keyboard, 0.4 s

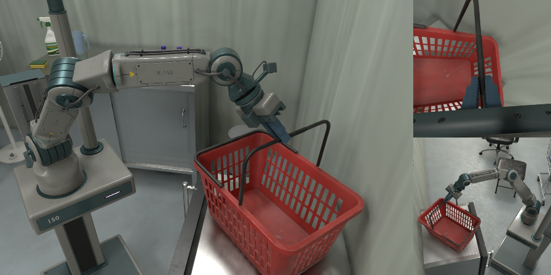R 180 436 646, 63 77 -8, 48 -47 -74, 10. Camera 1723, 0 56 83, 100 1 0

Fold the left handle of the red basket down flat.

> d41 f26 s64 k2 l1 x1
